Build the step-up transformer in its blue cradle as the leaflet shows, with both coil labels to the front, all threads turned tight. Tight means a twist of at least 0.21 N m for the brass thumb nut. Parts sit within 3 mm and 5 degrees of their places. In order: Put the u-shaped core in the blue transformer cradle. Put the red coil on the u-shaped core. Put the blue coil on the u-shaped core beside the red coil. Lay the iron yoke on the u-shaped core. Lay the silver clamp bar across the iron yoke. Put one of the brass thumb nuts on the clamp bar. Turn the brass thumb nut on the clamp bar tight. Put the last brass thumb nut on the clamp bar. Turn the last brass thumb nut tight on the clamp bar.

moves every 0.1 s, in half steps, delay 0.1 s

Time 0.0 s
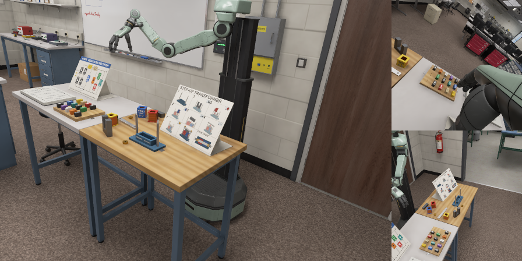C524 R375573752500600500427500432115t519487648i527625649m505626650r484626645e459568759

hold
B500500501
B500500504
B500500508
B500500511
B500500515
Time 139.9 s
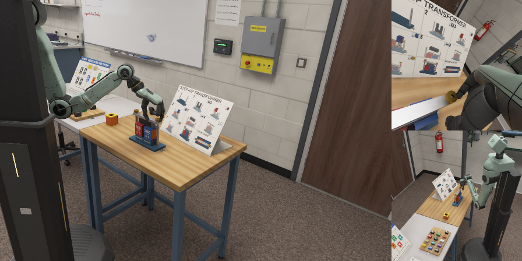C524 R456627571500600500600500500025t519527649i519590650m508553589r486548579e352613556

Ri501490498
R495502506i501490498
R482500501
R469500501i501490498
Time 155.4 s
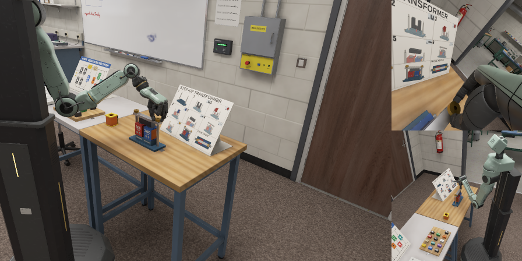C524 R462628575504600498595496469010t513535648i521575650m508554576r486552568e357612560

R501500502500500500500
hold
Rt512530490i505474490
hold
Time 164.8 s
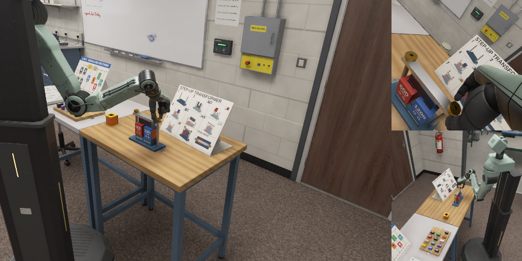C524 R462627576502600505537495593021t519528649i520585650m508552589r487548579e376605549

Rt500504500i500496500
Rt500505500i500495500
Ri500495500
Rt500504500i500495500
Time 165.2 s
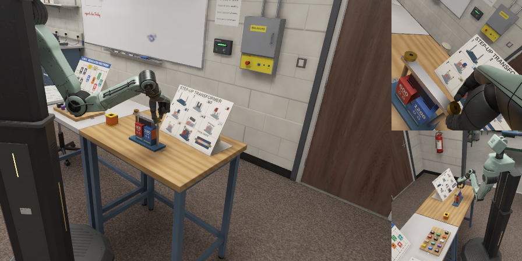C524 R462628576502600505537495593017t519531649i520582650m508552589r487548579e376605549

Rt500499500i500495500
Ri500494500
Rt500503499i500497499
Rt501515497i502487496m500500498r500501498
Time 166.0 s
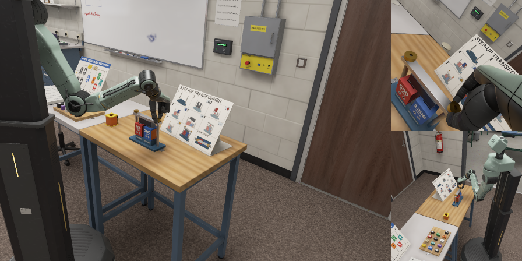C524 R462628576502600505537495593011t520534648i521576650m508552586r487548576e376605549

R498500501498508501500m500500496r500500497
R498500499499520502500m500500496r500501497
R498500501501526502500m500500496r500501497
R496502501500528500500
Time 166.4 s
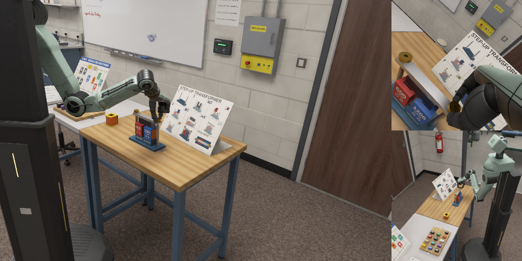C524 R462628576501600504547496588010t519535648i523576650m508552580r487549572e374606550

R496500501499528498500t504528491i503472489m500501497r500501497
R498500501500528500500
R500500500498528501500
R500500500498530501500t510528491m500501499r500501498
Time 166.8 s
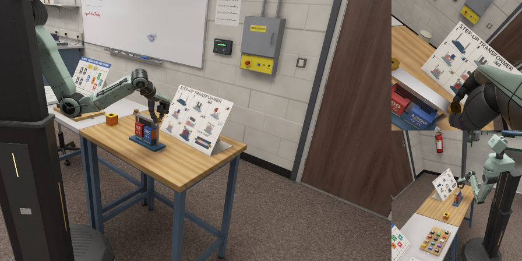C524 R462628576502600504565496576010t514535648i521575650m508553577r487550569e368608551

R500500500499530498500
R500500500499528498500
R498500501500530500500
R498500499500530500500t514528491i504474490r500501500
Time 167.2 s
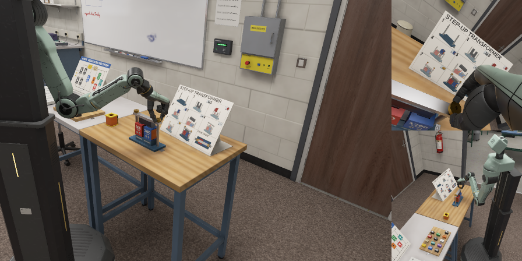C524 R462628576503600503580496560010t513535648i521574650m508554576r486551567e363610553

R499500498500530500500
R499500498498530501500
R499500498498530499500t517529490i505475490
R499500498499530498500
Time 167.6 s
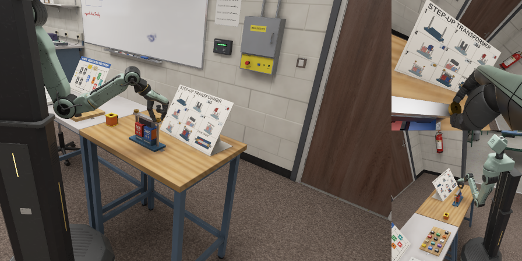C524 R462628576503600502591497541010t512535648i521574650m508554576r486552567e359611554

R498500501500520500500
Rt518528491i501474490
hold
Rt520528490
R498500501t515526492i501475490
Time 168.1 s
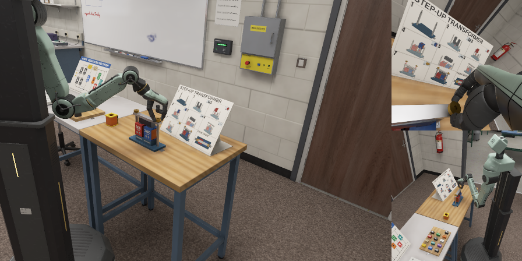C524 R462628576504600501595496531009t512536647i524574650m508554576r486552567e357612555

Rt509512498i500489497
R498498501t499500500i501500500
Rt500499500
R500496500i500501500
R498486499500502500500t502499500
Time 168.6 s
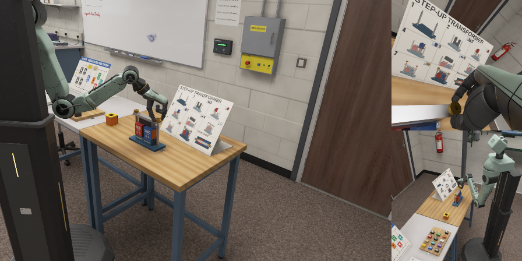C524 R462628576503600501595496530012t510534648i525576650m508554576r486552567e357612555

R496474499t501499500i499501500
R486460496t502494500i499505499m500499502r500499502
R474450491t504492500i497509499m500499506r500498506
R458440486t506490501i497512500m500498509
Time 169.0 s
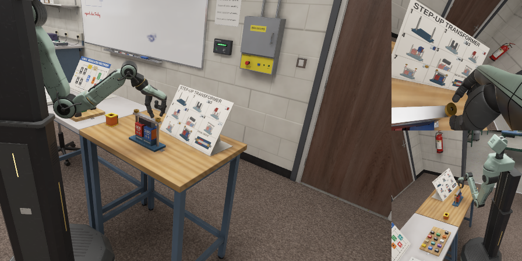C524 R460621575504600501595496530017t512530648i524580650m508554577r487551568e358612555

R444434482t505490501i497512500m500499509r500499506
R440436481t504489500i498511500m500500507r500499506
R444442482t502490500i499510500r500499506
R454458485i499506500m500500502r500499504
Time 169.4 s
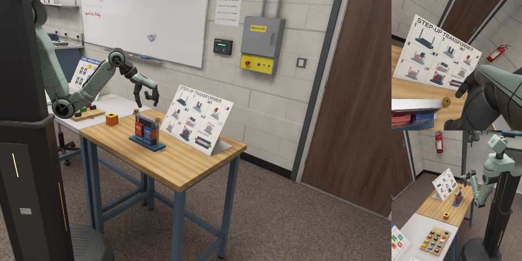C524 R448606571505600501595495529037t519518648i520595650m508552588r487549577e358612554

R463474488
R477486493
R491496497
hold
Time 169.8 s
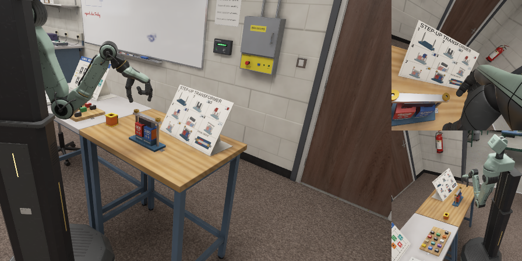C524 R441601569504600501595496529043t519513648i520599650m508552589r487549579e357612554

hold
hold
hold
hold
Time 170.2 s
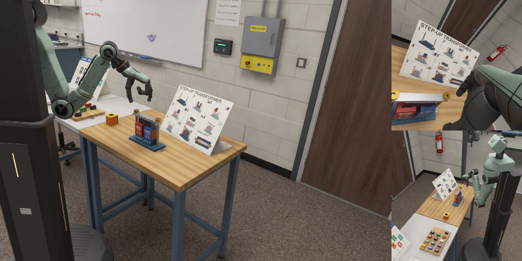C524 R441601569503600501595496530043t519513648i520599650m508552589r487548579e357612554

hold
hold
hold
hold
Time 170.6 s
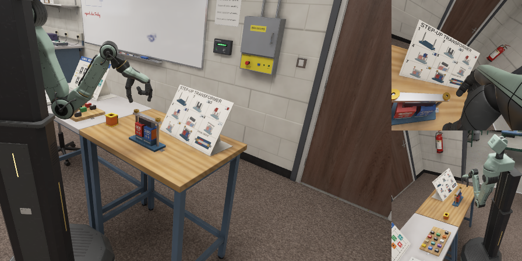C524 R441601569503600501595496530043t519513648i520599650m508552589r487548579e358612554

hold
hold
hold
hold
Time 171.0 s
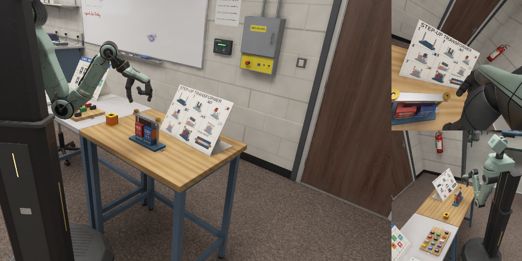C524 R441601569503600501595496530043t519513648i520599650m508552589r487548579e358612554

done
